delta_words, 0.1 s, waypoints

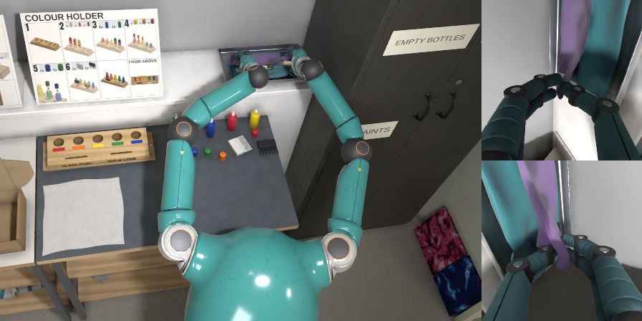R 326 1300 1336, -14 57 81, -8 -82 56, 0, tips 0 -8 147, 12 7 148, -12 8 148. L 145 1303 1289, -16 57 80, 11 82 -56, 0, tips 0 6 144, 12 -8 146, -12 -14 146. Base. Camera 1526, 9 83 55, 99 -11 0

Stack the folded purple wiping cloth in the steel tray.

R right 1 down 7 near 6 tipnear 3 open 1t500510495i500490496m500492497 L right 1 down 8 near 6 tipnear 3 open 1t500499500i500502499m500499500 B500500500
